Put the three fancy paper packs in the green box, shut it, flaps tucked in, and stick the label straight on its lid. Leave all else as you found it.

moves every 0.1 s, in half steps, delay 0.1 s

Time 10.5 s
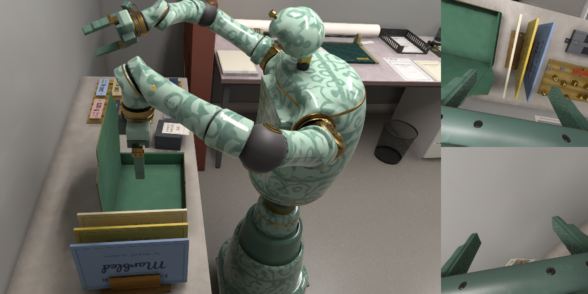C540 R420618494414535463507580560110e499614578 L469649412499600500513500401110e534606380

R520584529488536438500
R523582523489536442500
R526574519491536446500
R528564516492532453500
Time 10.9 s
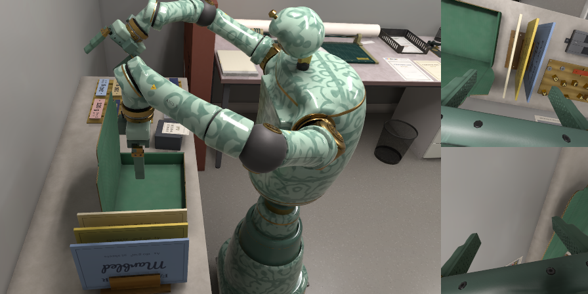C540 R425637501432571482560568541110e498612573 L469649412499600500513500401110e534606380

R530556514494530457500
R533544512495528461500
R531534510496524467500
R527526508497520473500
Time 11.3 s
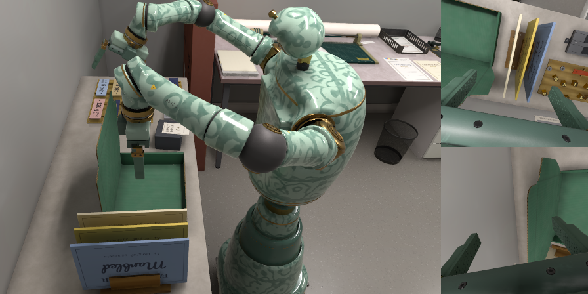C540 R432647504452587491584549523110e497611569 L469649412499600500513500401110e534606380

R523522507499518478500
R520516505500516482500
R516510504500510486500
R512506502499506490500
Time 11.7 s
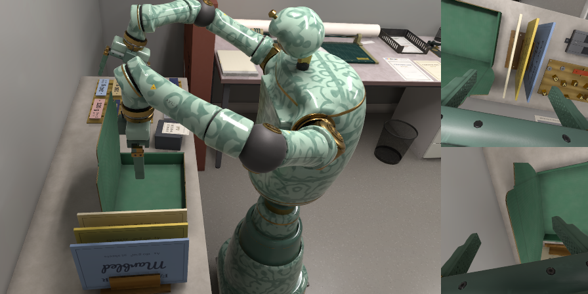C540 R436651505464593495592536513110e497610566 L469649412499600500513500401110e534606380

R508502503501504494500
R504500501500502498500
hold
hold
L500502500500500500492
